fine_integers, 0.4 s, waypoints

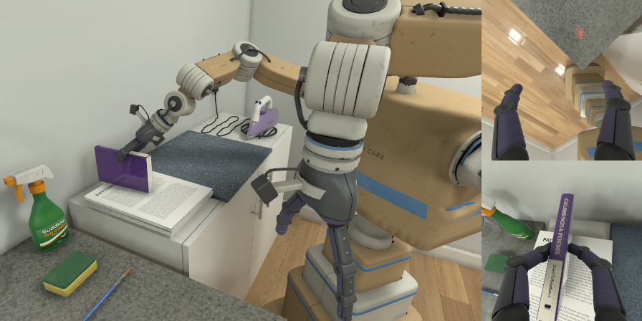R 671 -321 135, 66 -25 -71, -54 -81 -21, 16, tips 0 -18 144, 0 15 145. L 454 280 242, 0 0 -100, 0 -100 0, 126, tips 0 75 146, 0 -74 147. Camera 655 513 533, -34 -82 -45, -93 36 5
67114,-32106,13541,27200,-9500,11952,1618,0,-1782,14419,0,1497,14523,45425,27982,24242,-31402,7,31,12610,0,7455,14602,0,-7408,14653

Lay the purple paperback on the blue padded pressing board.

67129,-32109,16787,27133,-9579,11892,140,0,563,13231,0,-1982,12415,45380,27948,24172,-31402,16,20,12610,0,7455,14602,0,-7408,14653
